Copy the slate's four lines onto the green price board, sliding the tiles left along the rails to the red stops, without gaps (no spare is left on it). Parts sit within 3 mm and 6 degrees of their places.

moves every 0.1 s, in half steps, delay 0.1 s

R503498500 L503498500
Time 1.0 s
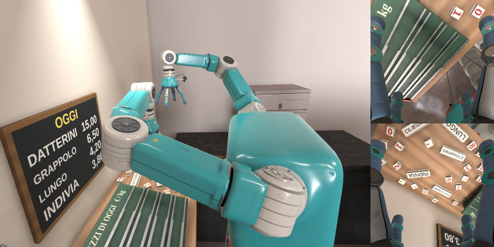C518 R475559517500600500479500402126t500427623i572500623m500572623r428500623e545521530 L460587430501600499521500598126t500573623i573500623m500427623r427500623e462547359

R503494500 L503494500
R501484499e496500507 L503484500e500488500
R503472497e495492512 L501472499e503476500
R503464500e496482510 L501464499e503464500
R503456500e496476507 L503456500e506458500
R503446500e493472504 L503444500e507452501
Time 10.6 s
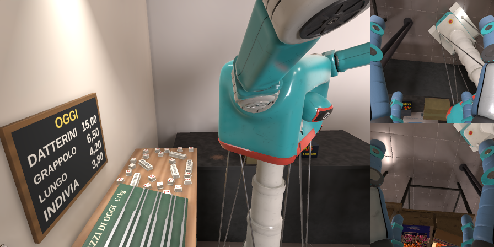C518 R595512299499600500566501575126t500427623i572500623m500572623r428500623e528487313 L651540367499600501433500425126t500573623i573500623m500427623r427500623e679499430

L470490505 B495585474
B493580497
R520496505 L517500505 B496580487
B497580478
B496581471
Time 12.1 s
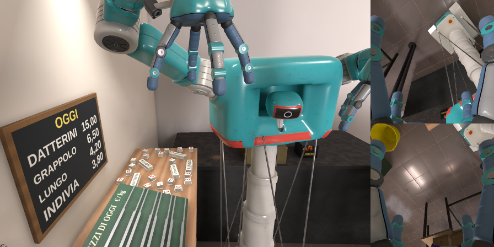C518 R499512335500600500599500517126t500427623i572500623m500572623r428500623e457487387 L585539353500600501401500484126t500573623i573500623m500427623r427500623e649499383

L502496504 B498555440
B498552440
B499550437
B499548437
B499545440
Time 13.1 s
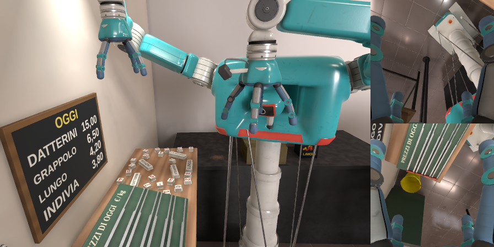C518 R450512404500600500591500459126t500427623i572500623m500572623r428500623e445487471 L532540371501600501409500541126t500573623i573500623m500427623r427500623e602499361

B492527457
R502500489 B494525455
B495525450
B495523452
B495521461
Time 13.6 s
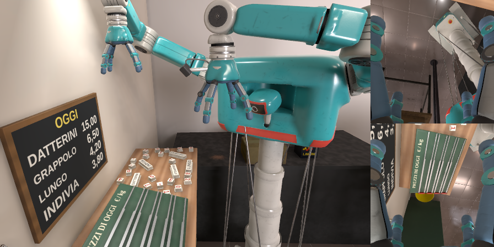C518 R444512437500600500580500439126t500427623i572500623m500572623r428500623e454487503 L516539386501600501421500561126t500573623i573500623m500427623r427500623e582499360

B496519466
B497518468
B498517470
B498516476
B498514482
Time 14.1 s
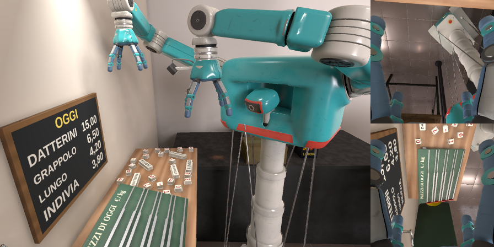C518 R444512456500600500571500430126t500427623i572500623m500572623r428500623e462487520 L508539396501600500429500571126t500573623i573500623m500427623r427500623e571499362

R504494501 B499513490
hold
hold
hold
hold
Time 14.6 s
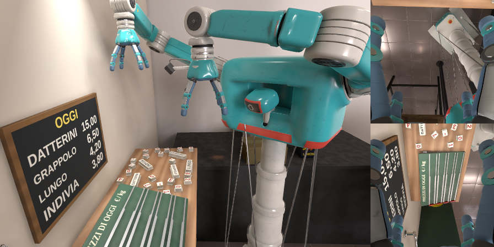C518 R444512460500600500569500428126t500427623i572500623m500572623r428500623e464487523 L507539398501600500431500573126t500573623i573500623m500427623r427500623e569499362

hold
hold
hold
hold
hold
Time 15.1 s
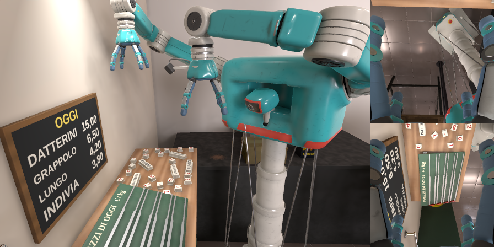C518 R444512460500600500569500427126t500427623i572500623m500572623r428500623e464487524 L507539398501600500432500573126t500573623i573500623m500427623r427500623e568499362

hold
R500510506500488500500t500507500i494500500m500494500r506500500 B500500500
R496530507500472500500t500512500i488500500m500488500r512500500
R492558509500450500500t500511500
R488582513500432500500t500509499i490500499m500490499r510500499
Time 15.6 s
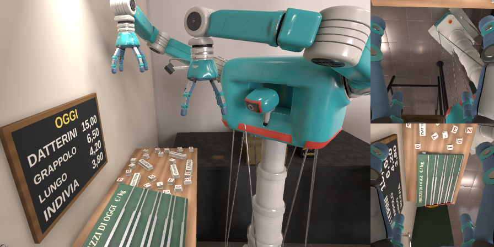C518 R444515461500600500576500435120t500433624i567500624m500567624r433500624e464489525 L507539398501600500432500573126t500573623i573500623m500427623r427500623e568499362

R486598515500422500500t500506500i489500500m500489500r511500500
R486604515499418501500t500506500i489500500m500489500r511500500
R488606513499416501500t500505500i488500500m500488500r512500500
R489606515500416500500t500506500i489500500m500489500r511500500
R489608515500414500500t500507500i496500500m500496500r505500500
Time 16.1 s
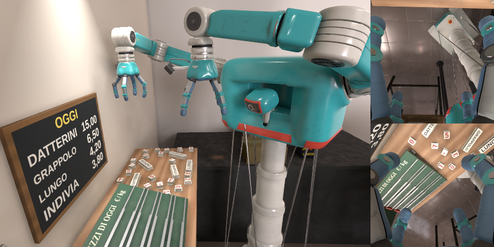C518 R440542464500600500600500501092t500445623i550500623m500551623r449500623e462499532 L507539398501600500432500573126t500573623i573500623m500427623r427500623e568499362

R489608512500414500500t500508500i495500500m500495500r505500500e495532512
R489608512500414500500t500509500i496500500m500496500r504500500e495530506
R489608512500414500500t500499500i495500500m500495500r505500500e493534502
R491608513499414499500t500511499i478500496m500478496r522500496
R491606513497414500500t500502500i496500500m500496500r504500500
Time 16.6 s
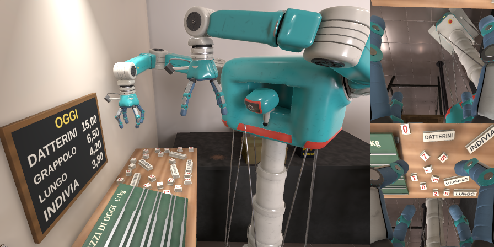C518 R436573467500600501568499573074t500455623i542500623m500542623r458500623e460509534 L507539398501600500432500573126t500573623i573500623m500427623r427500623e568499362

R490606510499416501500t500516497i483500496m500483496r517500496
R490608510499416501500t500499500i510500501m500510501r490500501
R492608512500414500500
R492606512500414500500
R492608509499414501500e494552478
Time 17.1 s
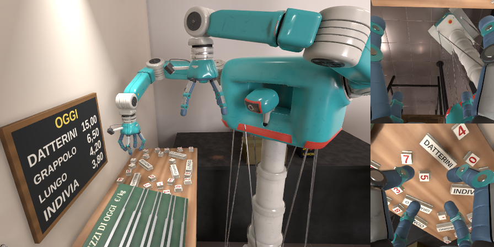C518 R433603470500600500495500600060t500461623i535500623m500535622r465500622e458522532 L507539398501600500432500573126t500573623i573500623m500427623r427500623e568499362

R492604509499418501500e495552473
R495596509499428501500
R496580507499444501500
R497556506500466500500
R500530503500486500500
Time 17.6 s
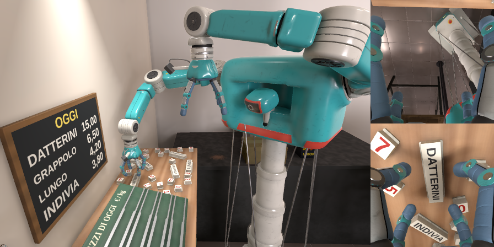C518 R431631472500600500432500573069t500459623i541500623m500541623r459500623e457536526 L507539398501600500432500573126t500573623i573500623m500427623r427500623e568499362

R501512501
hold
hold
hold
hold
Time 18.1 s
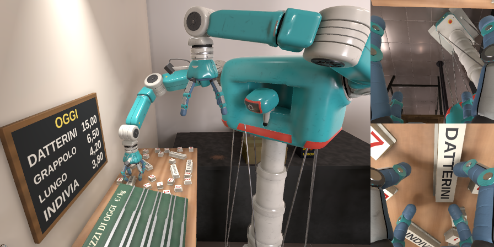C518 R431635472500600500427500569069t500459623i541500623m500541623r459500623e457539524 L507539398501600500432500573126t500573623i573500623m500427623r427500623e568499362

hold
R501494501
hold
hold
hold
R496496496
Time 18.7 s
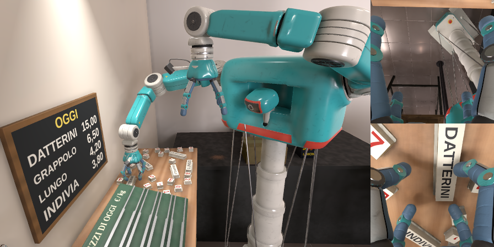C518 R431635472500600500427500569069t500459623i541500623m500541623r459500623e457539524 L507539398501600500432500573126t500573623i573500623m500427623r427500623e568499362

R490494490500502500500
R485494484
R481494479500504500500
R484498485
R491502492
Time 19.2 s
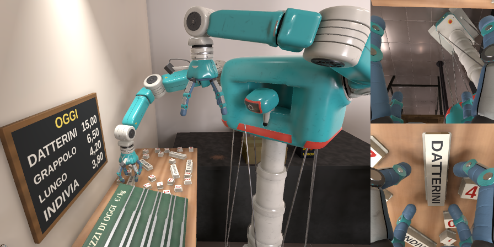C518 R427634468500600500429500570069t500459623i541500623m500541623r459500623e456540521 L507539398501600500432500573126t500573623i573500623m500427623r427500623e568499362

hold
hold
hold
R501510499t500508500i492500500m500492500r508500500
R500522497501498501500t500512500i488500500m500488500r512500500
R500526497t500512500i488500500m500488500r512500500
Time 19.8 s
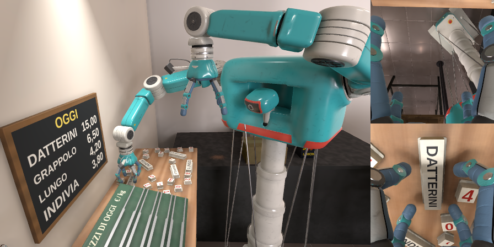C518 R426636467500600500429500570067t500460623i540500623m500540623r460500623e456542519 L507539399501600500432500573126t500573623i573500623m500427623r427500623e568499362

R503522497t500512500i488500500m500488500r512500500
R503512500499500501500t500504500i496500500m500496500r503500500
Rt500505498i493500498m500493498r507500498
Rt500508497i488500496m500488496r512500496
Rt500511496i484500494m500484494r516500494
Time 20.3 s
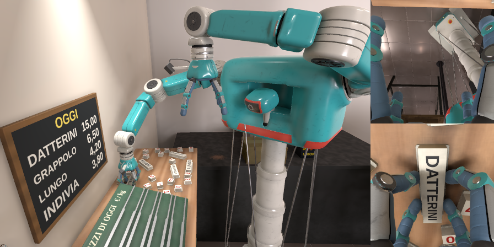C518 R426641466499600500428500570041t500473623i528500623m500528623r473500623e457545517 L507539398501600500432500573126t500573623i573500623m500427623r427500623e568499362

hold
hold
R500484500r513500495
R501468499
R505444491
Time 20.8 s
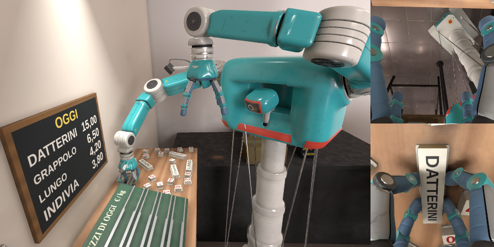C518 R426640466500600500428500570037t500475622i526500622m500526622r475500622e457545517 L507539398501600500432500573126t500573623i573500623m500427623r427500623e568499362

R511424485
R520412470500500506500
R531412455500502511500
R540424439501504517500
R545440428501504520500
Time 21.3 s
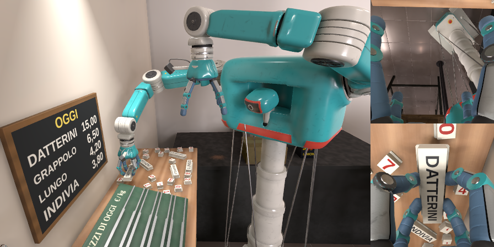C518 R431619458493600500429495570037t500475622i526500622m500526622r475500622e455531518 L507539399501600500432500573126t500573623i573500623m500427623r427500623e568499362

R549462420501504520500e495484441
R551478413499504521500
R549496412501502523500
R545514413501502523500
R531530428499504518500
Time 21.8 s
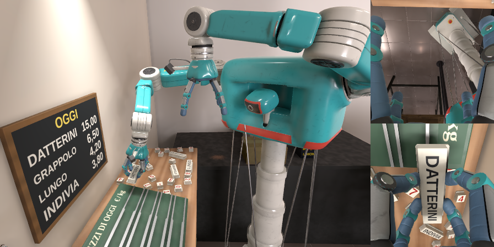C518 R442612437475597501433482572037t500475622i526500622m500526622r475500622e455531503 L507539398501600500432500573126t500573623i573500623m500427623r427500623e568499363

R521536443498502514500
R510532466499502510500
R504520484
R501508496
hold
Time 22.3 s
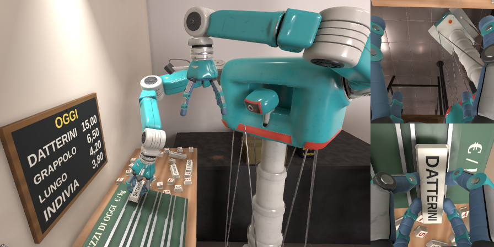C518 R446621424464593502438474574037t500475622i526500622m500526622r475500622e458538487 L507539398501600500432500573126t500573623i573500623m500427623r427500623e568499362

hold
hold
R496504502
R492512500
R493512496501502501500
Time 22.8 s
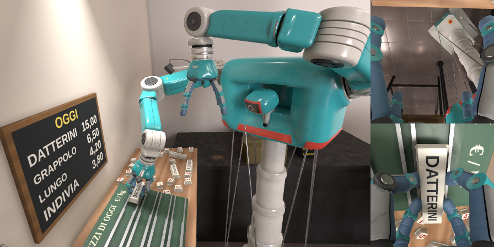C518 R446622424464593502438474574037t500475622i526500622m500526622r475500622e459539487 L507539398501600500432500573126t500573623i573500623m500427623r427500623e568499362

R497506492
R501502487
R504500487
R502500489498500496500
R500500489498500490500
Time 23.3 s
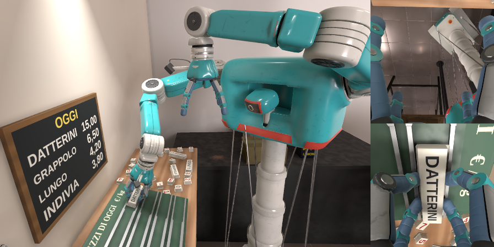C518 R445624421463593503438474574037t500475622i526500622m500526622r475500622e460541484 L507539398501600500432500573126t500573623i573500623m500427623r427500623e568499362

R498498490499500486500
R497498494499500486500
R499498499500500492500
hold
hold
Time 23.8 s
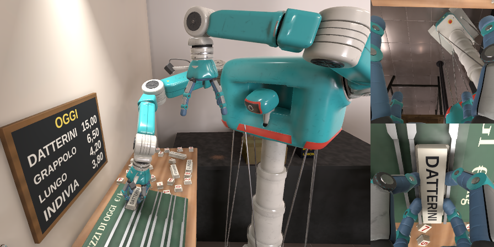C518 R445625419473596502436481574037t500475622i526500622m500526622r475500622e460542483 L507539398501600500432500573126t500573623i573500623m500427623r427500623e568499362

hold
hold
R500498503
hold
Ri486499495r513499495
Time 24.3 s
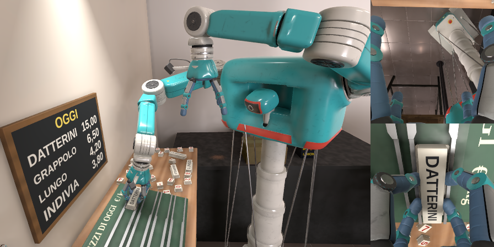C518 R445625419473596502436481574037t500475622i526500622m500526622r475500622e460542483 L507539398501600500432500573126t500573623i573500623m500427623r427500623e568499362

Ri486499495r513499495
Ri486499495r513499495
Ri486499495r513499495
R501500501t500505499i493499498m500493498r507499498
Rt500501500i499500500m500499500r501500500
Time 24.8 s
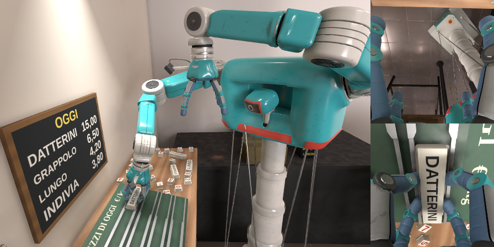C518 R444625419473596502436481574037t500475622i526500622m500526622r475500622e460542483 L507539398501600500432500573126t500573623i573500623m500427623r427500623e568499362

Rt500498500i501500500m500501500r499500500
Rt500497500i503500500m500503500r497500500
Rt500496500i503500500m500503500r496500500
Rt500496500i504500500m500504500r496500500
Rt500496500i504500500m500504500r496500500
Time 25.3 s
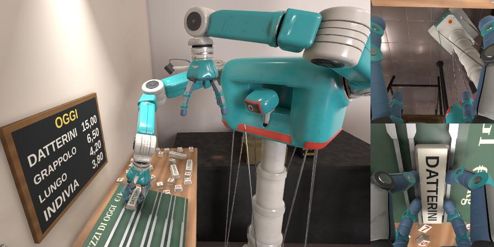C518 R444625419473596502436480574043t500472623i528500623m500528623r472500622e460542483 L507539398501600500432500573126t500573623i573500623m500427623r427500623e568499362

Rm500502500
R501498501t500497500i503500500
Rr498500500
Rr499500500
hold
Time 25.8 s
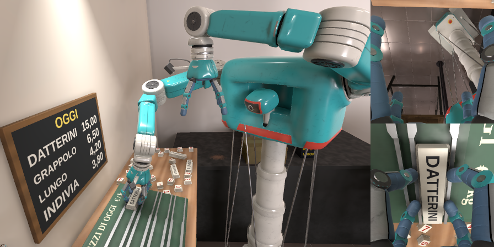C518 R445625419473596502436481574050t500468622i532500622m500531623r469500622e460542483 L507539398501600500432500573126t500573623i573500623m500427623r427500623e568499362

R501496501r501500500
R501492501t500501500
R504484504i499500500r501500500
R507476510t500500501i500500501m500501500r499500500
R511468526500498500500r498500501
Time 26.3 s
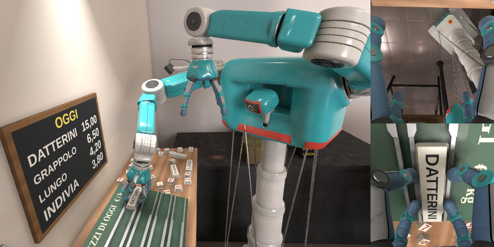C518 R445624419473596502436480574050t500468622i533500622m500531623r469500622e460541484 L507539398501600500432500573126t500573623i573500623m500427623r427500623e568499362

R515462555500494497500
R514466582501492496500m500501501
R512476599503488494500
R511486606504484493500
R510490607504482493500t500499500
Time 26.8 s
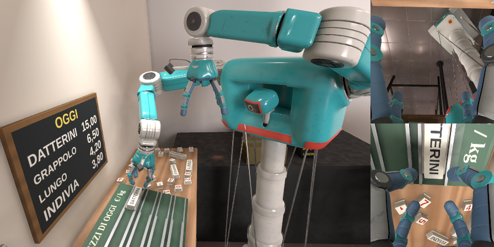C518 R448616436475597501431482570052t500468623i533500623m500533623r467500623e455534501 L507539399501600500432500573126t500573623i573500623m500427623r427500623e568499362

R508496606504482493500
R507500607504482493500
R505504609505482491500e513472586
R505506606504482493500e519468583 Le501496499
R507508607503482491500
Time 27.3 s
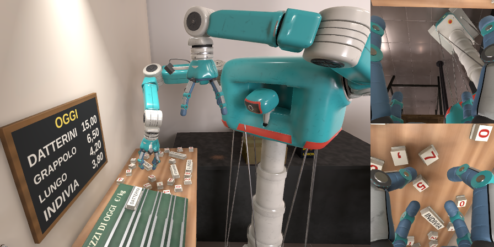C518 R450616465482598501419484556053t500467623i533500623m500533624r467500623e456526526 L507539399501600500432500573126t500573623i573500623m500427623r427500623e568499362

R507510607503482491500
R502510606501482493500
R502512606501482493500
R504514605503482494500
R504516605503482494500
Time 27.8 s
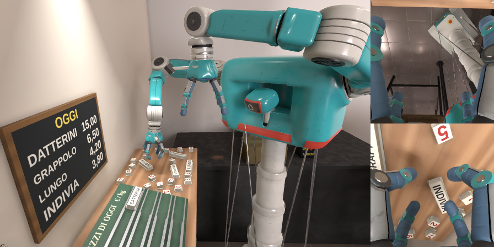C518 R451620494489599500409490541053t500467623i533500623m500533624r467500623e465519548 L507539399501600500432500573126t500573623i573500623m500427623r427500623e568498362

R504518607501482493500
R502520606501482493500
R502522603501480493500
R502526603501480493500
R502528595500482494500
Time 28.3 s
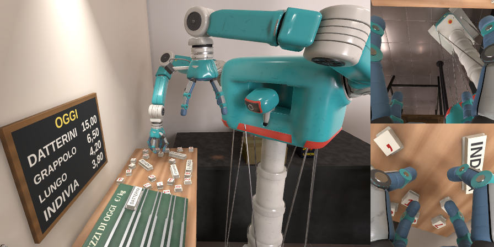C518 R452626523495600500403496524053t500467623i533500623m500533624r467500623e473513560 L507539399501600500432500573126t500573623i573500623m500427623r427500623e568498362

R502530581500486494500
R501528558500490497500
R501522531
R502514513501498499500
R502506504
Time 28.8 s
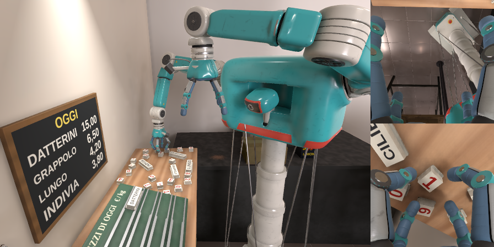C518 R453634541499600500401499514053t500467623i533500623m500533624r467500623e475514562 L507539399501600500432500573126t500573623i573500623m500427623r427500623e568498362

R501500501
hold
hold
hold
hold
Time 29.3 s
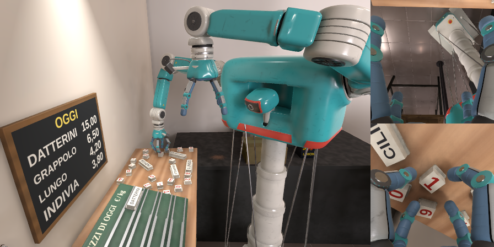C518 R453635542500600500401500513053t500467623i533500623m500533624r467500623e474515561 L507539399501600500432500573126t500573623i573500623m500427623r427500623e568498362

R500496497
hold
R500498500
hold
R501498501
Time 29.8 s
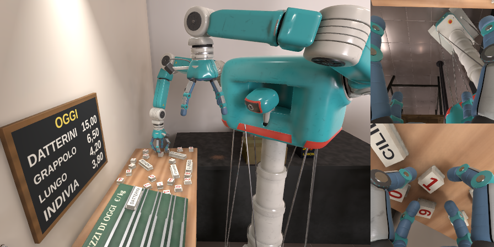C518 R452635541500600500401500513053t500467623i533500623m500533624r467500623e474515561 L507539398501600500432500573126t500573623i573500623m500427623r427500623e568498362

R501500501t500505500i495500500m500495500r504500500
R502512504500504500500t500512500i488500500m500487500r512500500
R502526504500506500500t500513500i488500500r512500500
R500530506500506500500t500513500i487500500m500487500r512500500
R500526503499504501500t500507499i493500499m500495499
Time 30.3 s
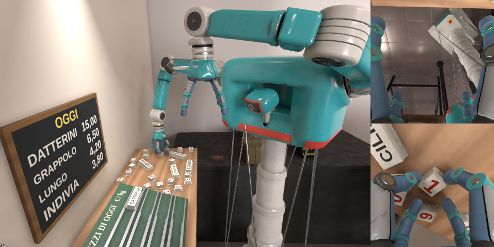C518 R453638542500600500401500516035t500476624i525500624m500524624r475500623e473518560 L507539399501600500432500573126t500573623i573500623m500427623r427500623e568498362

R501514501t500505498i492500497m500492497r507500497
R501504501t500507496i489500495m500487494r511500495e493502490
Rt500509496i487500494m500485493r513500494e493502490
Rm500486494
hold
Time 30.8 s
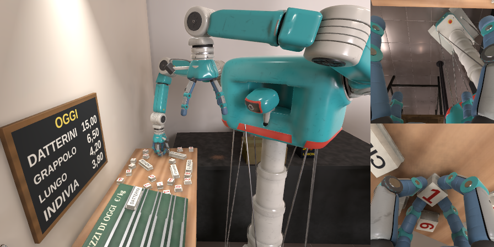C518 R452642542499600500402499517022t500483622i518500623m500518623r482500622e471520558 L507539398501600500432500573126t500573623i573500623m500427623r427500623e568499362

hold
R500486497
R500472492500502500500
R499452472500504500500t500506497i490500496m500489495r510500496
R498438449501508501500t500505498i492500497m500491497r508500497
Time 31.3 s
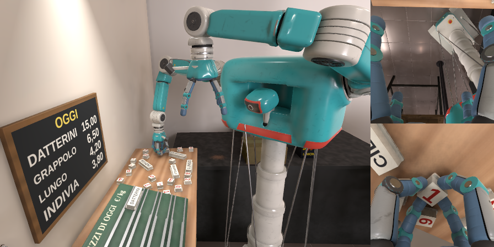C518 R452638541500600500402500518021t500483623i518500622m500518623r482500623e472518559 L507539399501600500432500573126t500573623i573500623m500427623r427500623e568499362

R496440425500520506500
R497452410499534507500
R496464401499542510500m500490496
R496472395498548511500
R498478394495552514500
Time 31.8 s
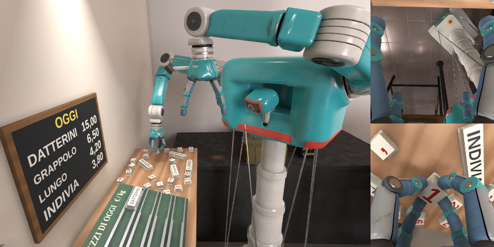C518 R451625518493600501410493544022t500483623i518500623m500518623r481500623e473513559 L507539399501600500432500573126t500573623i573500623m500427623r427500623e568498362

R496484395493552513500
R496488395493550513500
R496490395493550513500
R496492393491550513500
R496494393489550515500e465536421
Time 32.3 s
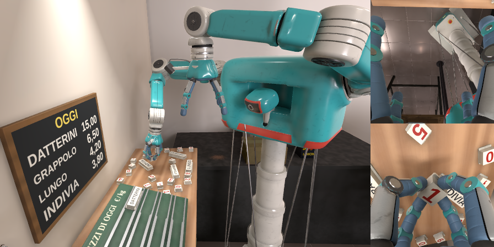C518 R449622489480598501442487580022t500483623i518500623m500518623r481500623e463522546 L507539399501600500432500573126t500573623i573500623m500427623r427500623e568499362

R496496395488550513500e472542419
R496498395488550513500e477544416
R496502398488548513500
R495502397485546513500
R495502408486540512500
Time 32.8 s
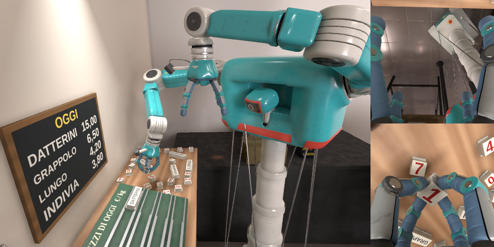C518 R447622459469595502485493599022t500483623i518500623m500518623r481500623e456534523 L507539398501600500432500573126t500573623i573500623m500427623r427500623e568498362

R497504424489532509500
R498502449492518506500
R499500472
R501498487
R503498497500500500500
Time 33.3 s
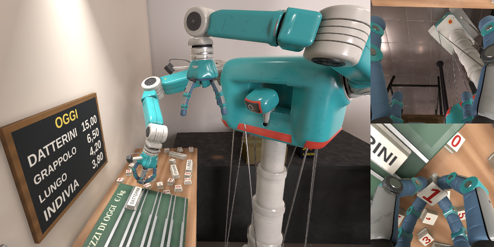C518 R446623444464593502505500600022t500483623i518500623m500518623r481500623e456541508 L507539398501600500432500573126t500573623i573500623m500427623r427500623e568498362

hold
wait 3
R500496503
hold
hold
hold
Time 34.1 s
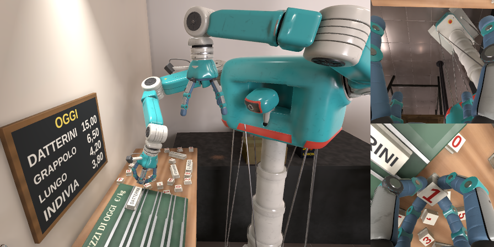C518 R446623444464593502505500600022t500483623i518500623m500518623r481500623e456541508 L507539398501600500432500573126t500573623i573500623m500427623r427500623e568498362

R500500492
R499502480500502500500
R498504473
R497504470
R500502467
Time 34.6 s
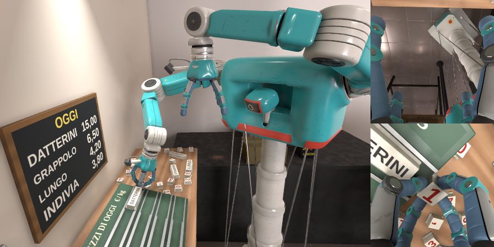C518 R445624439464593502506500600022t500483623i518500623m500518623r481500623e456543504 L507539398501600500432500573126t500573623i573500623m500427623r427500623e568498362

R503500465m500489495r509500496
R502502466498500496500t500506497i490500496m500488494r511500495
R499502469498500490500i491500496m500489495r509500496
R496500475499500486500t500505498m500490496
R496498480499500486500
